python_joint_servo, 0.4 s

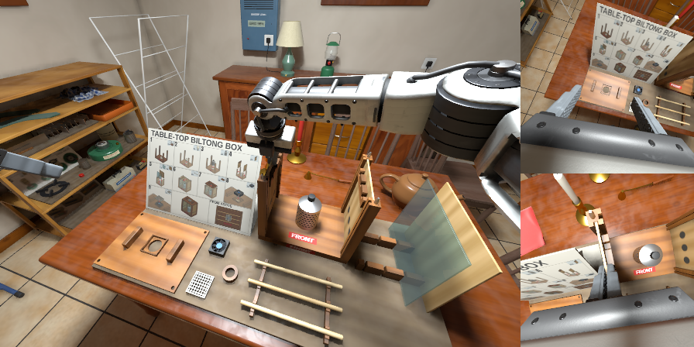R joints 98 5 -106 66 -96 75 79, 576 -10 273, 33 -9 -94, -26 -97 0, 3. L joints 113 105 -88 128 -88 80 15, 360 398 405, 56 -10 -82, -18 -98 0, 90. Torso joints 487. Base. Camera 124 4 609, 76 3 -65, 5 -100 0
right.servo_j([1.711, 0.079, -1.846, 1.155, -1.680, 1.305, 1.376])
right.gripper.move(0.003)
left.servo_j([1.980, 1.827, -1.527, 2.237, -1.528, 1.389, 0.254])
left.gripper.move(0.090)
torso.move(0.487)
base.move(0.000, 0.000, 0.000)

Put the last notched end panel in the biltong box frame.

right.servo_j([1.710, 0.080, -1.847, 1.155, -1.681, 1.304, 1.375])
right.gripper.move(0.026)
